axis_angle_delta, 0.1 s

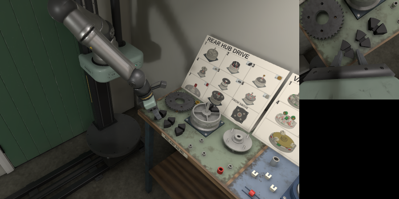R 503 -11 832, 21 36 -91, 87 -49 1, 43. Base. Camera 1063 -514 1559, -59 48 -65, 62 78 1

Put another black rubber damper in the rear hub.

position: 0.0 0.0 0.0; gripper: 2.7
